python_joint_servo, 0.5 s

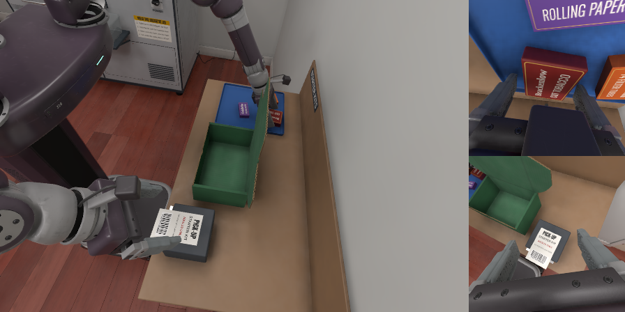R joints 35 -3 62 99 81 38 36, 410 -265 247, 52 38 -76, 58 -81 -1, 94. L joints 12 79 9 62 83 9 81, 640 278 28, 49 -5 -87, 10 99 0, 94. Torso joints 820. Base. Camera 520 -401 656, 0 58 -81, 98 14 10
right.servo_j([0.611, -0.050, 1.076, 1.722, 1.414, 0.669, 0.634])
right.gripper.move(0.094)
left.servo_j([0.211, 1.387, 0.158, 1.082, 1.451, 0.153, 1.419])
left.gripper.move(0.094)
torso.move(0.820)
base.move(0.000, 0.000, 0.000)

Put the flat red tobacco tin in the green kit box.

left.servo_j([0.211, 1.391, 0.156, 1.080, 1.449, 0.153, 1.421])
left.gripper.move(0.069)
